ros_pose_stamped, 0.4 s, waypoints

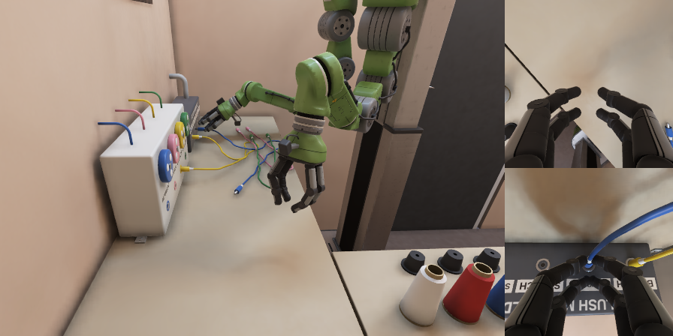R 619 -145 69, 82 3 -57, -4 100 -1, 3, tips 19 -8 146, 18 11 146, -18 6 147, -18 -4 148. L 380 544 137, 16 20 -97, 73 -68 -1, 24, tips 18 20 146, 18 -20 147, -18 -20 147, -18 20 146. Base. Camera 507 1031 474, -8 -88 -47, -100 8 2
right_pose: {position: {x: 0.6192, y: -0.1451, z: 0.0686}, orientation: {x: -0.021, y: 0.885, z: 0.008, w: 0.464}}
right_gripper: {position: 0.0033}
right_thumb: {thumb_x: 0.0186, thumb_y: -0.0082, thumb_z: 0.1462}
right_index: {index_x: 0.0184, index_y: 0.0111, index_z: 0.1463}
right_middle: {middle_x: -0.0184, middle_y: 0.0061, middle_z: 0.1474}
right_ring: {ring_x: -0.0184, ring_y: -0.0044, ring_z: 0.1476}
left_pose: {position: {x: 0.3803, y: 0.5435, z: 0.1371}, orientation: {x: -0.909, y: -0.397, z: -0.115, w: 0.057}}
left_gripper: {position: 0.0238}
left_thumb: {thumb_x: 0.0184, thumb_y: 0.0201, thumb_z: 0.1464}
left_index: {index_x: 0.0184, index_y: -0.0197, index_z: 0.1467}
left_middle: {middle_x: -0.0184, middle_y: -0.0197, middle_z: 0.1467}
left_ring: {ring_x: -0.0184, ring_y: 0.0197, ring_z: 0.1465}
base: {forward: 0.0000, left: 0.0000, turn_left: 0.000}

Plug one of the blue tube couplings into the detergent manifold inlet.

right_pose: {position: {x: 0.6289, y: -0.1450, z: 0.0706}, orientation: {x: -0.020, y: 0.887, z: 0.010, w: 0.460}}
right_gripper: {position: 0.0000}
right_thumb: {thumb_x: 0.0183, thumb_y: 0.0078, thumb_z: 0.1380}
right_index: {index_x: 0.0184, index_y: -0.0137, index_z: 0.1335}
right_middle: {middle_x: -0.0184, middle_y: -0.0210, middle_z: 0.1314}
right_ring: {ring_x: -0.0184, ring_y: 0.0231, ring_z: 0.1311}
left_pose: {position: {x: 0.3794, y: 0.5436, z: 0.1375}, orientation: {x: -0.909, y: -0.397, z: -0.116, w: 0.057}}
left_gripper: {position: 0.0241}
left_thumb: {thumb_x: 0.0184, thumb_y: 0.0201, thumb_z: 0.1468}
left_index: {index_x: 0.0184, index_y: -0.0200, index_z: 0.1468}
left_middle: {middle_x: -0.0184, middle_y: -0.0200, middle_z: 0.1468}
left_ring: {ring_x: -0.0184, ring_y: 0.0203, ring_z: 0.1467}
base: {forward: -0.0001, left: 0.0000, turn_left: 0.000}
